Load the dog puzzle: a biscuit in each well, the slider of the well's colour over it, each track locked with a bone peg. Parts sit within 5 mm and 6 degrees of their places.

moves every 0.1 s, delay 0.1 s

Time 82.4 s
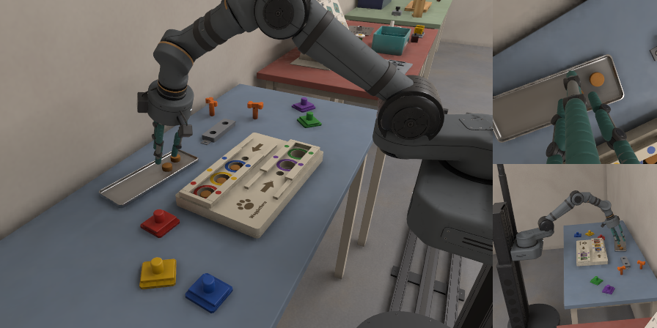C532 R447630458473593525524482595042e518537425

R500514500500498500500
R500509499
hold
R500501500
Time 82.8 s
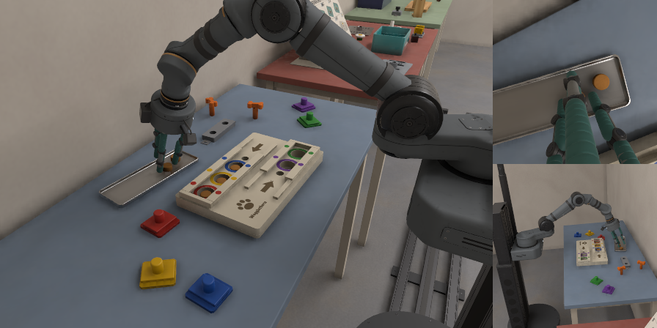C532 R447636458473593523521482596042e517538426

hold
R500500500500500500487
hold
hold
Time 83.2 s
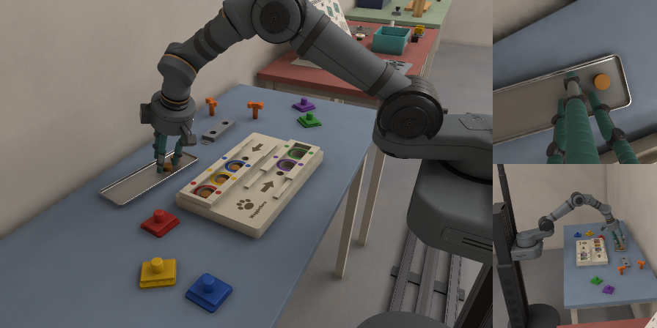C532 R447636458473593523521482596039e517538426

hold
hold
hold
R501494500500500500497
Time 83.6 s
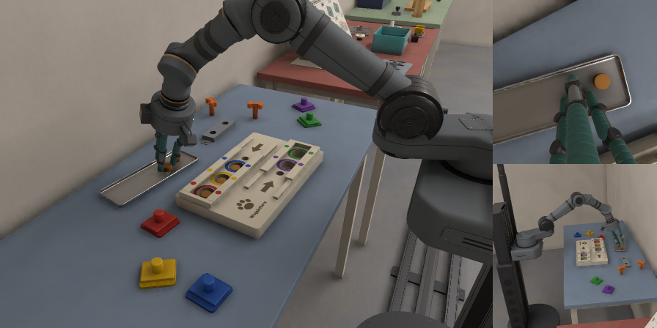C532 R447636458473593523521482596031e517538426

R504484500
R514476500500499500500
R530474498500498500500
R543478497500497500500
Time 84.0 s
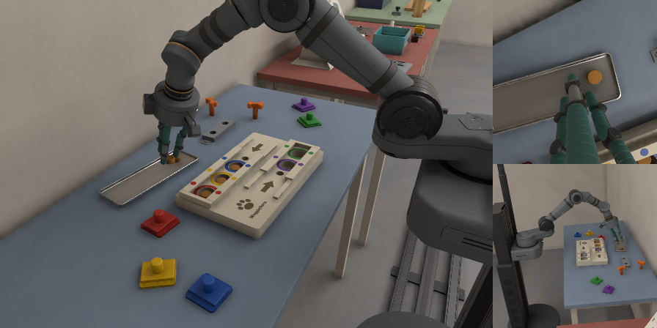C532 R451628458472593523520482596031e520533425

R550484497499497499500
R552489497499497499500
R552493498500497499500
R552496497500497499500
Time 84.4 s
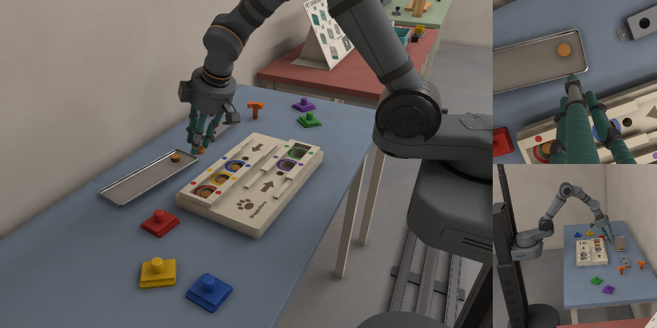C532 R475621456470593522515482597031e540516423

R553498496499497498500
R553499497499497498500
R553501497500497499500
R545502497500497499500
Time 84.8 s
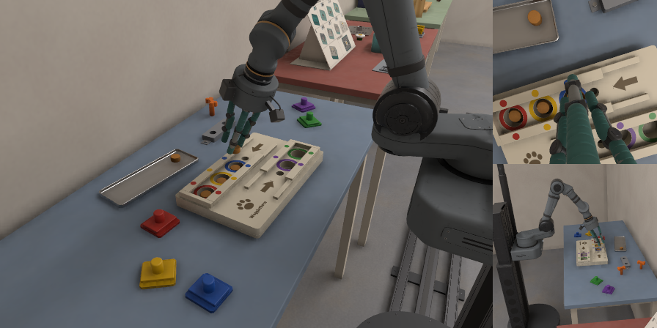C532 R498621455469593520510482598031e556508421

R528502498
R516503500499499498500
R513503499
R514501499500499499500
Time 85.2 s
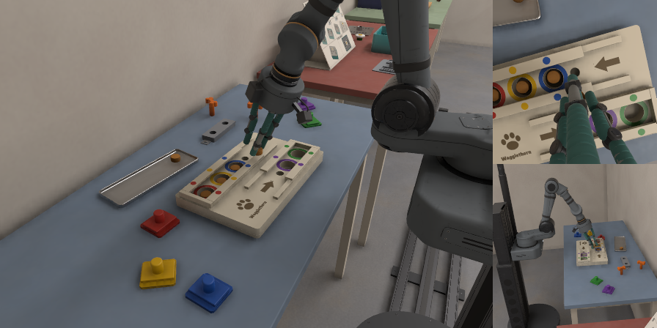C532 R507622454470593519508482598031e562506422

R513501499e507499497
R513502499499499499500e503500491
R513502498499499500500e500500484
R517502497e501500481
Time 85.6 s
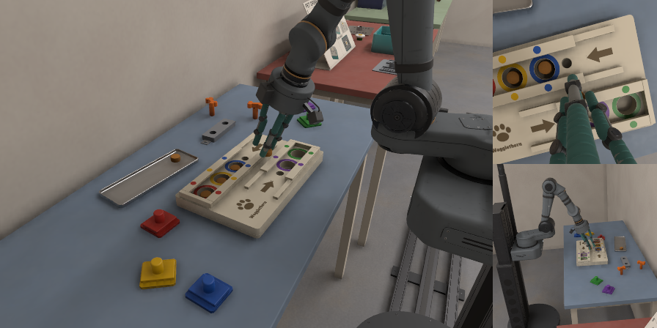C532 R513622454470594518507483598031e564506418

R523504498500498500500e502501482
R525505499e504502485
R521505500501498500500e504502490
R516505500
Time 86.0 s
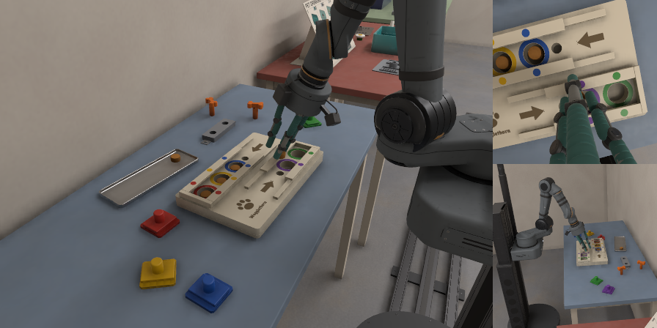C532 R522623453469593518505483598031e566507412

R509504500
R504502501
hold
hold
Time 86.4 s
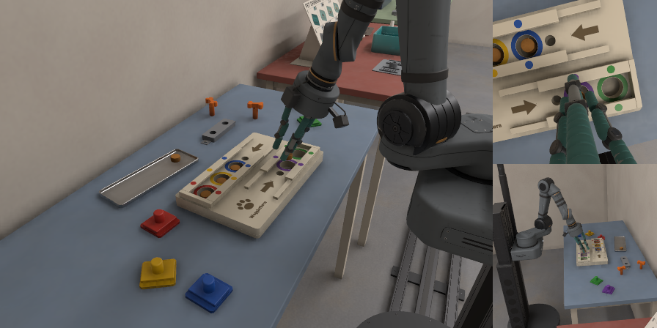C532 R525624453469593518504482598031e566507412

R500501500
hold
R500503500
R501508501
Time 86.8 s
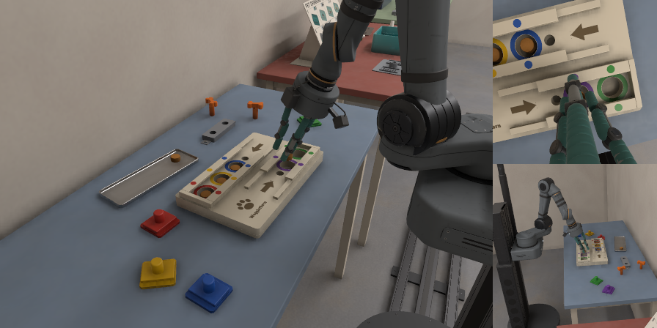C532 R525625453469593518504482598031e566507412

R502511502
R501512501
R501510500
R501506500
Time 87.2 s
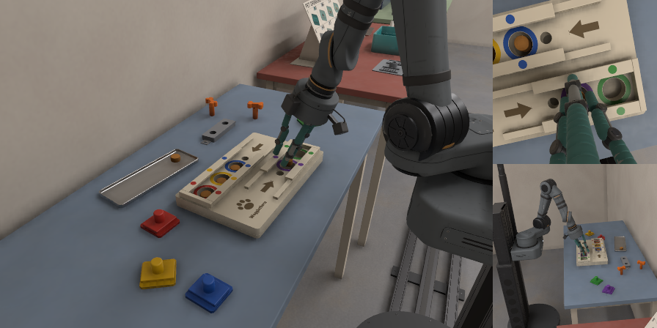C532 R526629453469594518504483598031e564510414

R500503500501500500507
hold
hold
hold
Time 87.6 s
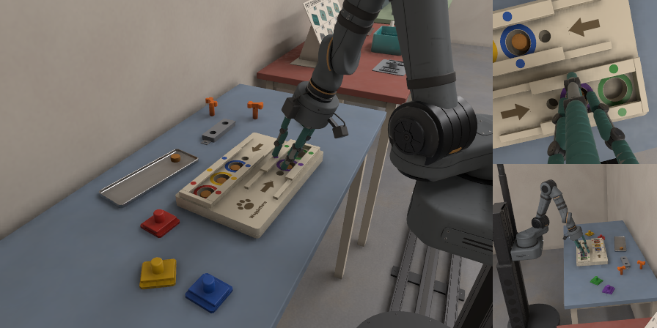C532 R526630453469593519504482598038e564510414

hold
hold
R497491500e502496496
R493482501e504491493
R478481505e498494497
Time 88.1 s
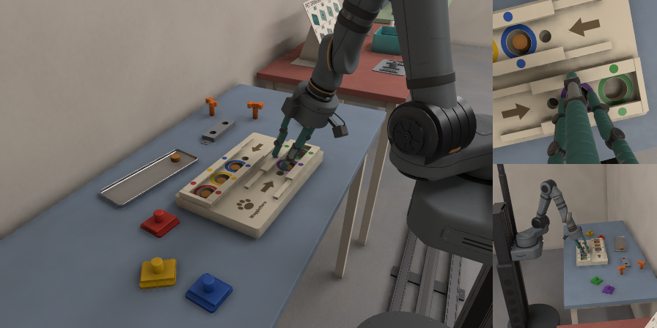C532 R525627453469593519504482598038e565508412

R463486509499500500504e487502503
R453492511e479507507
R451495510
R450497510
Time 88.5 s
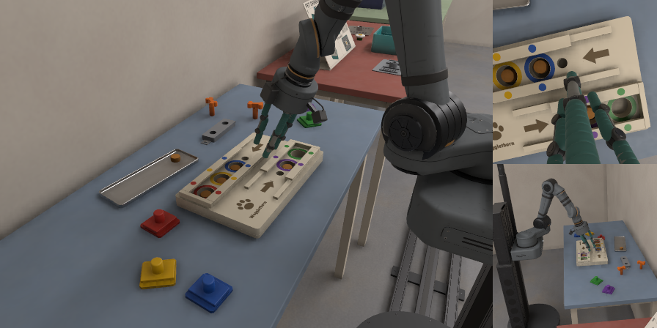C532 R508622457470594518504482598042e556511415

R449499511
R449502511
R450503510501500501500
R450504510
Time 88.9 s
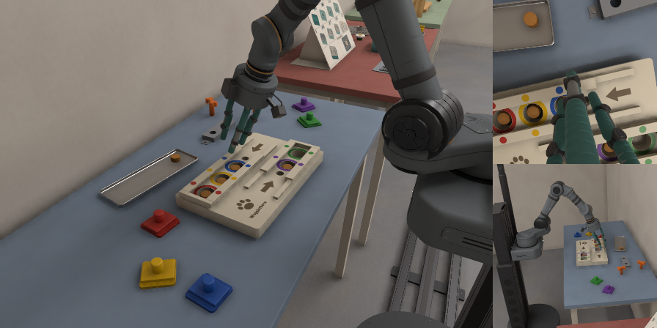C532 R487622462470594518504483598042e543518420

R450504510
R450506511500500501500
R451507511
R456508509
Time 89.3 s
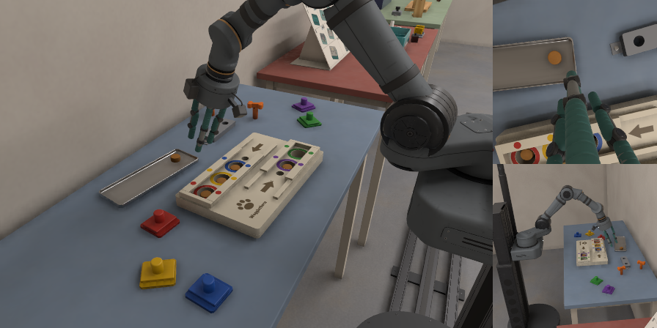C532 R465624466470594518504482598042e530528427

R463508508
R474506506
R484504503
R493502501
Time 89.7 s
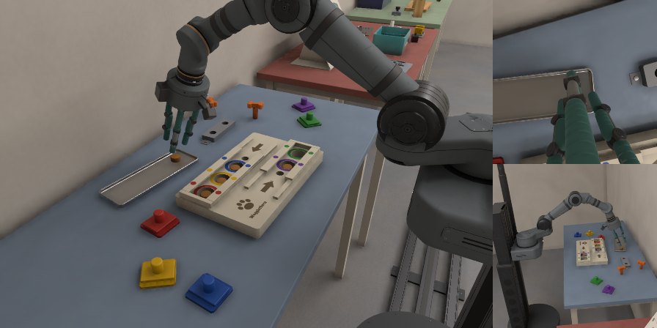C532 R451627469470594518504482598042e522537430

hold
hold
R500507501
R500514501
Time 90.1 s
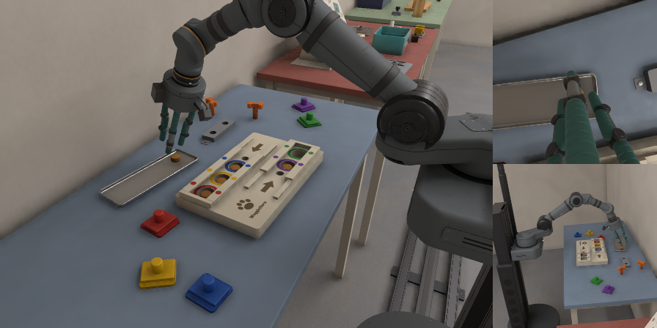C532 R450628469469593518504482598042e522537431

R500517500
R500515499
R500511499
R499506500
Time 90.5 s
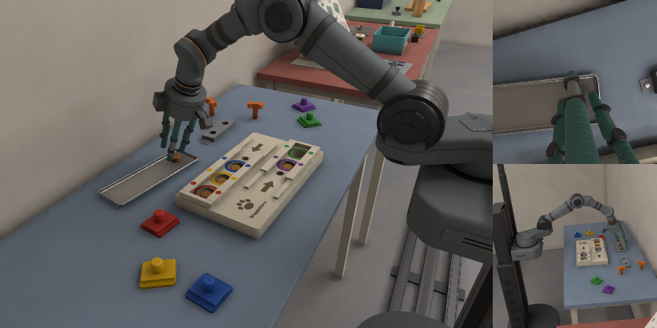C532 R450635469469593518504482598042e520540431

hold
hold
R500500500500500500487
hold
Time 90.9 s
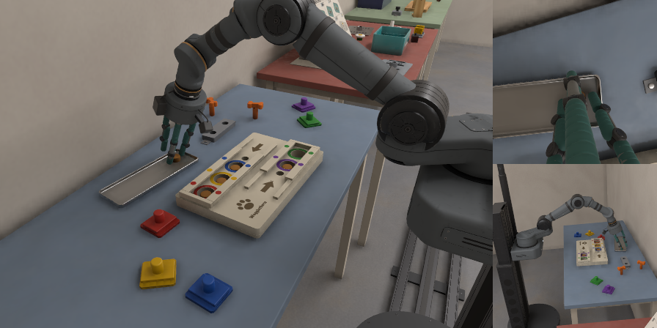C532 R450636469469593518504482598042e520541431

hold
hold
hold
hold
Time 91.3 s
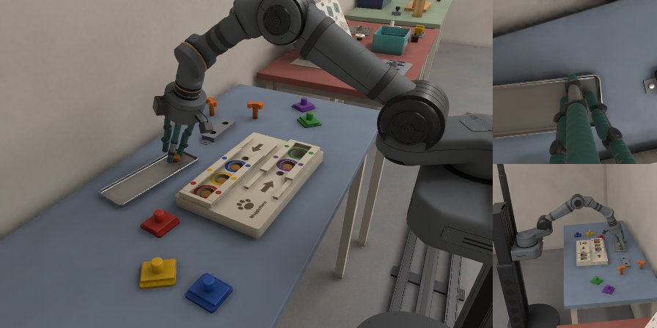C532 R450636469469593518504482598031e520541431

R501498500500500500497
R504488500
R509478500
R525474500
R541476499
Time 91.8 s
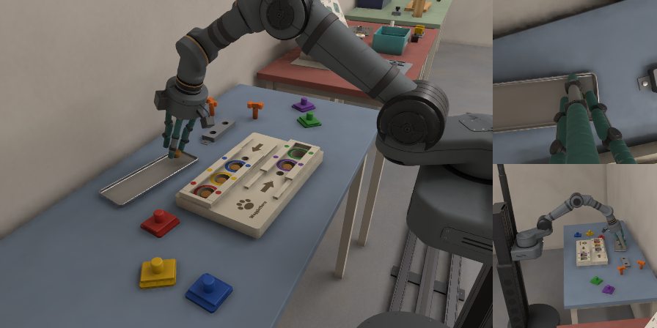C532 R453629469469593518504482598031e525534430

R550481499e535468488
R553487498
R555493498
R555495499
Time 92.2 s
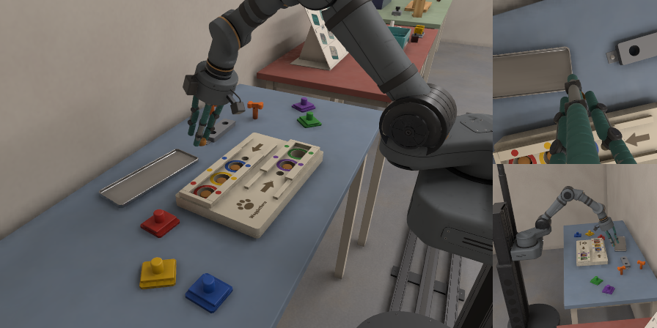C532 R475622468468593519504482598031e540521425

R556497499
R555498498
R555501498
R556502498499500499500
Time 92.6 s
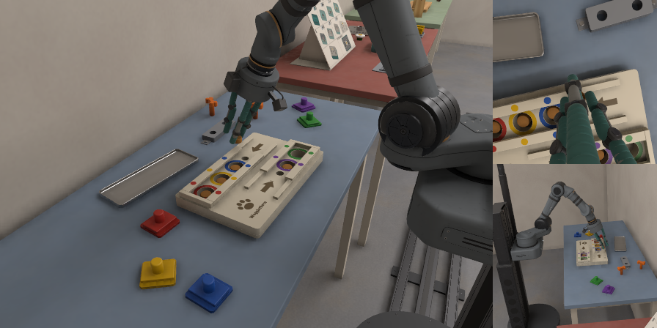C532 R496620468468593519504481598031e551514423

R556504499
R554505499
R550507499
R543508499e515501497
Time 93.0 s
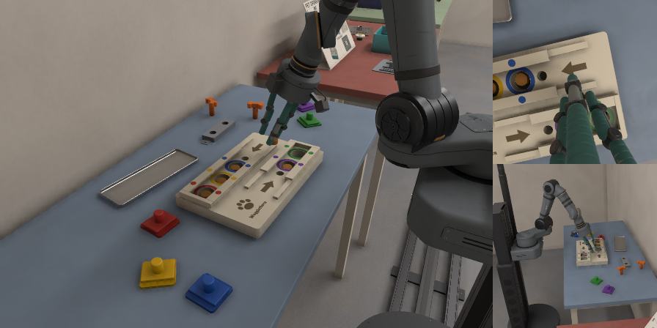C532 R522622467468593519504482598031e565508420

R531508500e510502497
R520506499
R509504500500500499500
hold
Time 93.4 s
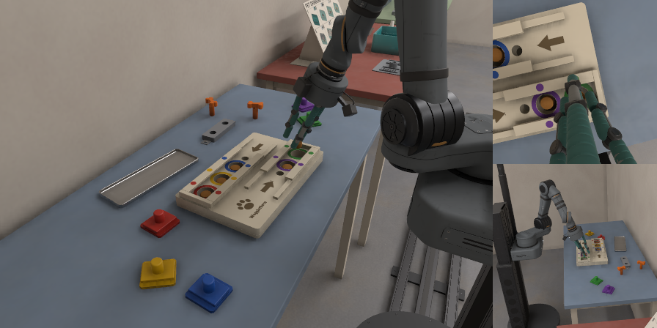C532 R533624467469593518504482598031e568509419

hold
hold
R500506500
R499511500
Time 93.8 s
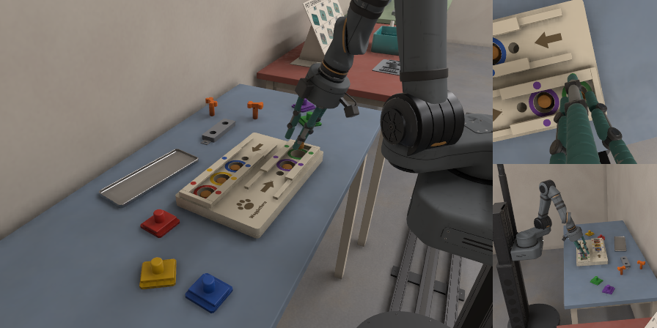C532 R534624467469593518504482598031e568509420

R499512500
R500510500
R501507500
R500505500500500501505
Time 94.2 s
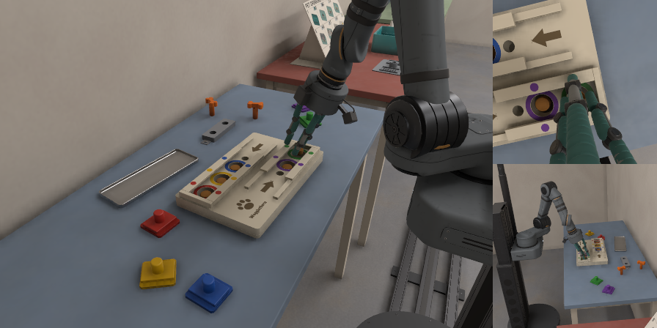C532 R534629467469593518504482598031e567512422

hold
R500500500500500500500
hold
hold
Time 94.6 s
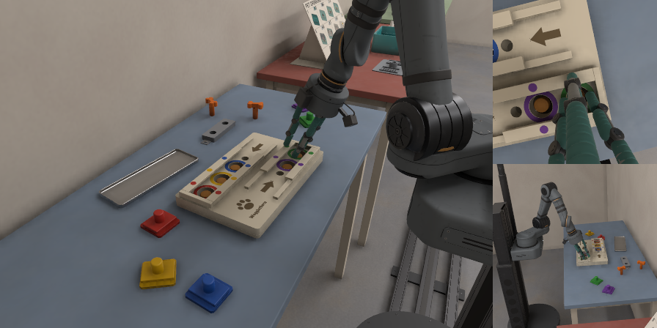C532 R534630467469593518504482598036e567512423

hold
R501489504500499499500
R502480510500497498500
R508482528500492495500
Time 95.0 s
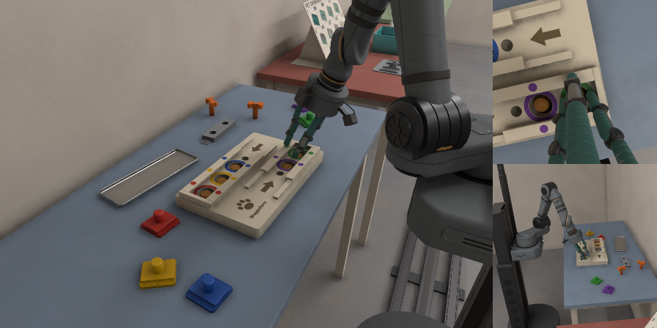C532 R534628468469593518503482598036e567511422

R513489544499487491500
R516496554499484489500
R517501556499484490500
R516504554499484491500
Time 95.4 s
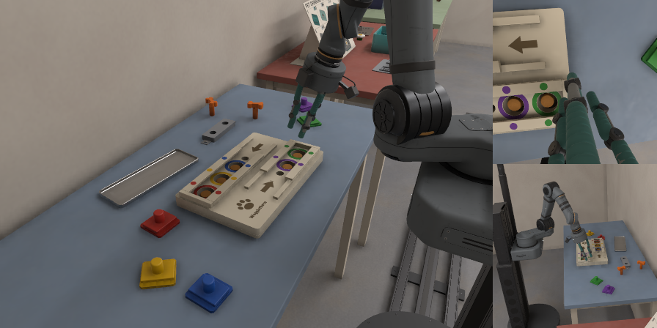C532 R539623487479597512481484597036e567512440

R516505553499483491500
R515506554498483491500
R515507553498484491500
R514507549498485492500
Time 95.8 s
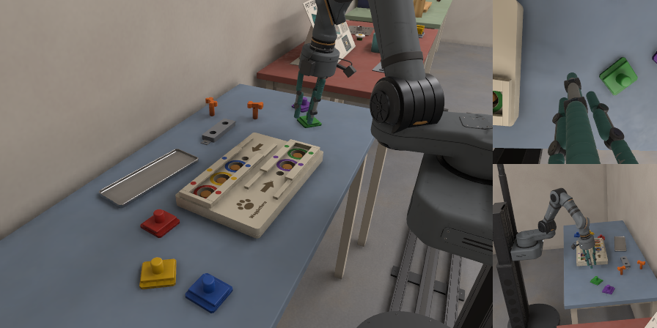C532 R546625510491600504456492589036e566521463

R512506543498487494500
R508504531499490496500
R505503519500494498500
R501501508
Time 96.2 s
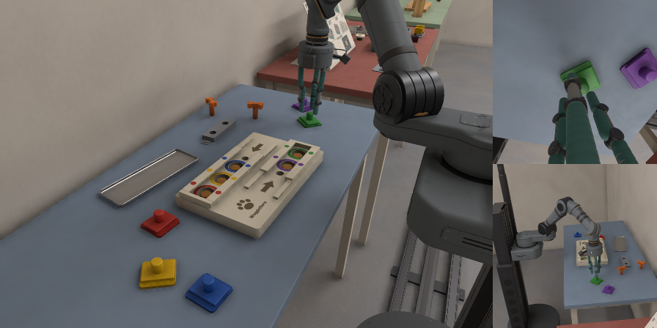C532 R551628526500600500440500580036e566528477

hold
hold
R500500500500500500500
hold
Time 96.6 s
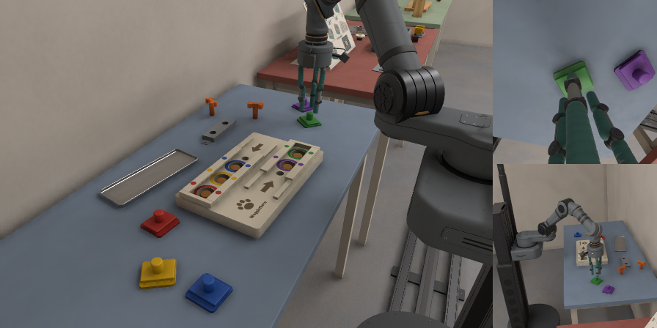C532 R551628528500600500440500580036e566529477

hold
R500507500
R501513501e497509502
R501516501
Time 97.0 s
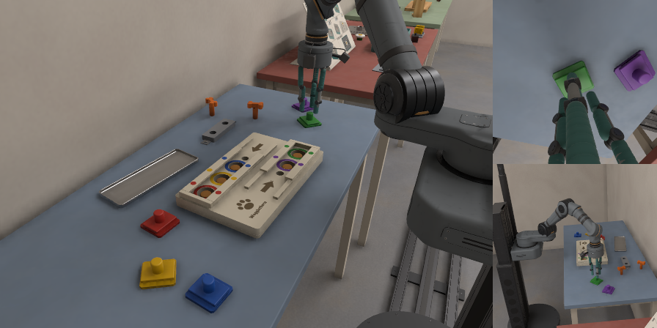C532 R551630528500600500440500580036e566530478

R500514500
R501510500
R501506501
hold
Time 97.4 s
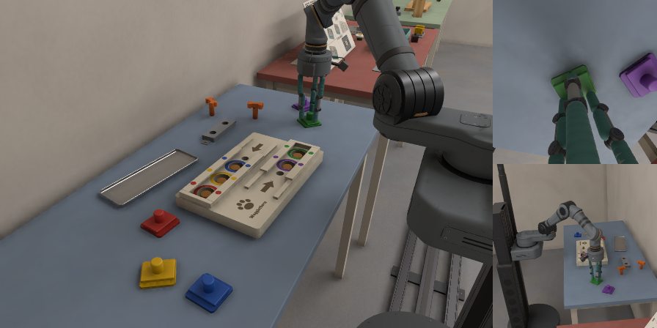C532 R551635528500600500440500580036e565533479

hold
R500500500500500500480
hold
hold
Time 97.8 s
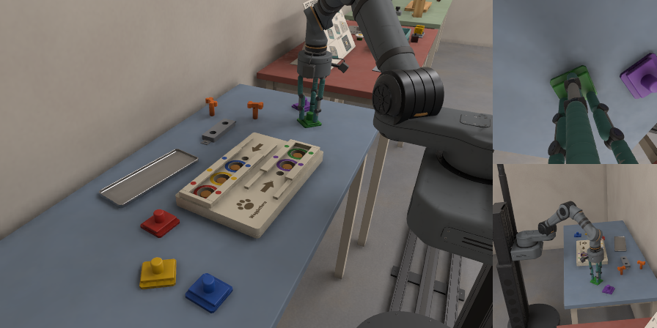C532 R551636528500600500440500580033e565533479

hold
hold
hold
R500498499
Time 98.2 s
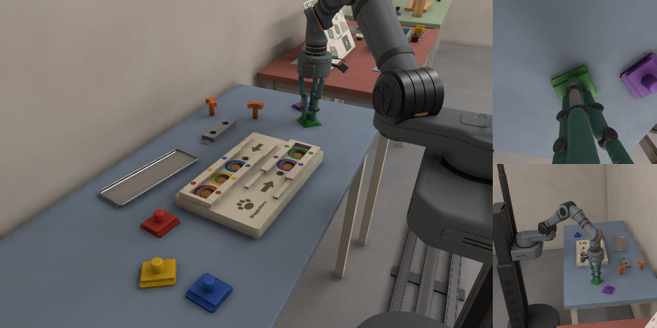C532 R551636528500600500440500580021e565533479

R498490496500501500494
R496480491500502500500
R491476477500505500500
R485477463500508500500
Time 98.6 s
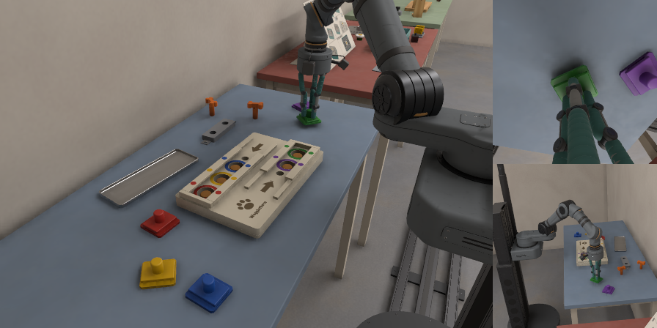C532 R550630525500600500442500581021e565528473

R481481455500509499500
R480485452499510499500
R481489452499510499500
R481491452499511499500
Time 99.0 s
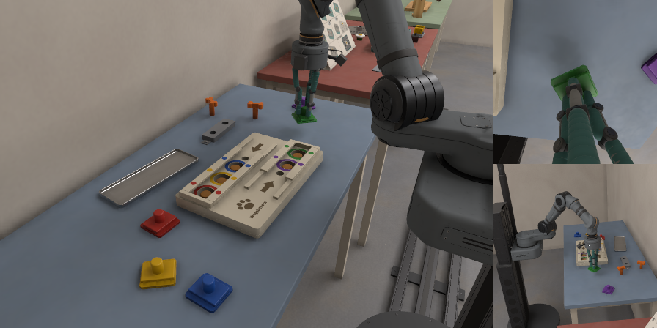C532 R543623509500600501452499588021e561521460

R480493451499511500500
R479494452499510500500
R480495452499510500500
R480496452499510499500
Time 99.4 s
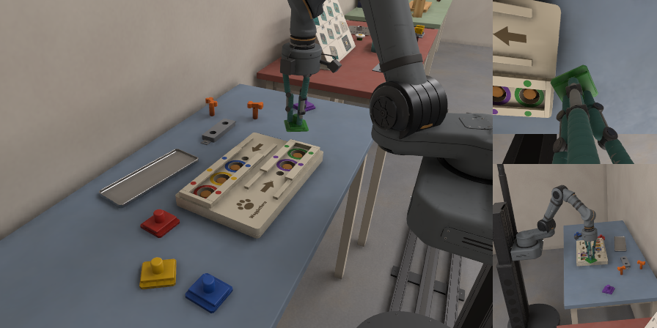C532 R533619485500600501468499595021e557514439

R480497451500510499500
R480498451500510500500
R480499452500511500500
R480499452499511500500
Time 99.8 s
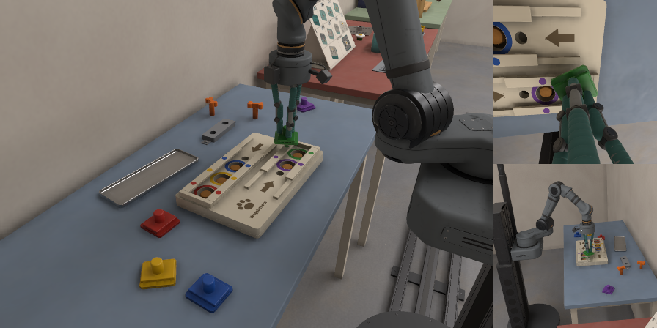C532 R525618464500600501483499599021e555511424

R480501451499510500500
R479502452500510500500e495501469
R480502452500511500500e494503470
R480503452499511501500
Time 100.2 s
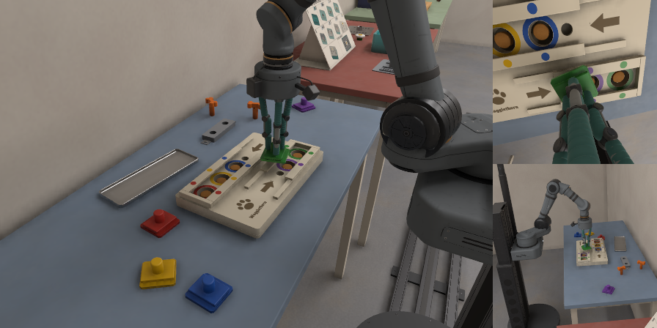C532 R516619443501600501499499600021e553512411

R480505452499510501500
R481507454500510500500
R482508458500509500500
R485508464500508501500
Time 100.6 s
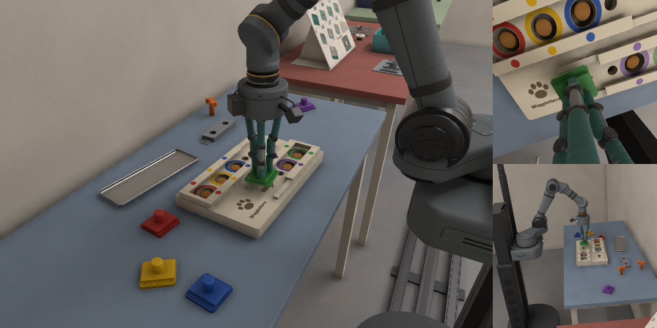C532 R508621425501600500513499599021e550512402

R490506475499506501500
R493504484
R497502493500501500500
hold
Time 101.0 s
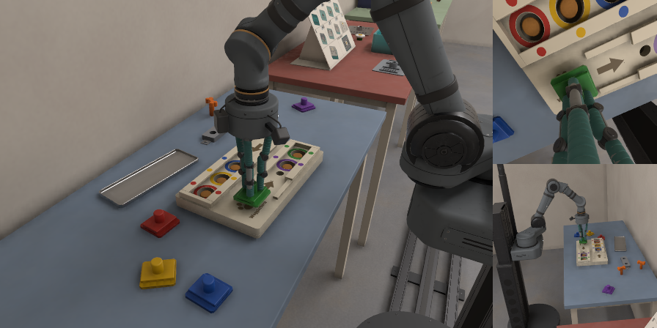C532 R503624412500600500522500598021e547514396

hold
hold
R500508502499500501500
R502514504
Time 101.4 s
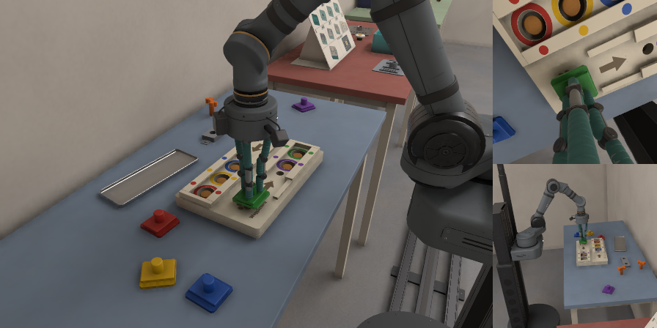C532 R503624412500600500522500598021e547514397

R506511510499500501500
R510504517
R514501523
R516500527500500500510
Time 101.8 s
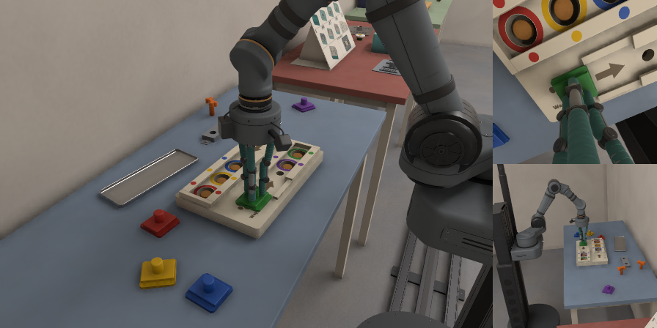C532 R506628418499600499522501598021e547514401

R519500533500500499505
R524500539
R525500543
R525500543
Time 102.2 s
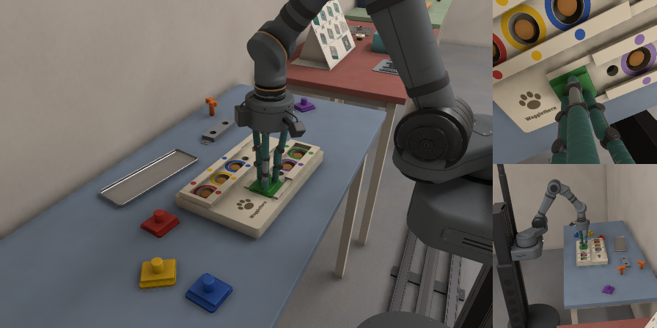C532 R514628430499600499522501598026e550513408

R525500543
R525501542e509501522
R525501541500500500500
R524500539
